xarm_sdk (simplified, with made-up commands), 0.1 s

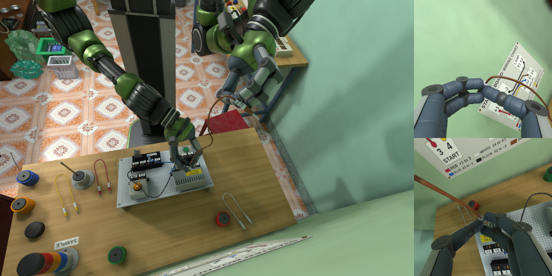R 503 161 235, 63 26 -73, 5 -95 -30, 0, tips 0 -8 144, 12 11 147, -12 1 144. L 547 221 578, 95 -30 -10, -25 -50 -83, 0, tips 0 8 130, 12 -8 131, -12 -5 130. Base. Camera 733 119 801, -49 16 -86, 9 99 13
right.set_servo_cartesian([503.4, 160.9, 234.9, -157.7, -38.2, -11.2])
right.set_gripper_position(0)
right.move_thumb(0.0, -8.3, 144.0)
right.move_index(11.5, 10.7, 147.5)
right.move_middle(-11.5, 1.5, 144.2)
left.set_servo_cartesian([546.8, 221.0, 578.3, -97.2, -33.4, -103.3])
left.set_gripper_position(0)
left.move_thumb(0.0, 7.9, 129.5)
left.move_index(11.5, -7.7, 131.2)
left.move_middle(-11.5, -4.7, 130.0)
base.move(0.0, 0.0, 0.0)

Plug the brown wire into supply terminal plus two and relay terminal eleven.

right.set_servo_cartesian([503.1, 160.7, 234.6, -157.7, -38.2, -11.2])
right.set_gripper_position(20)
right.move_thumb(0.0, -11.8, 144.1)
right.move_index(11.5, 14.1, 147.4)
right.move_middle(-11.5, 5.5, 144.2)
left.set_servo_cartesian([546.8, 221.1, 578.4, -97.2, -33.4, -103.3])
left.move_thumb(0.0, 4.9, 127.6)
left.move_index(11.5, -2.9, 128.5)
left.move_middle(-11.5, -4.6, 129.6)
base.move(0.1, 0.0, 0.0)
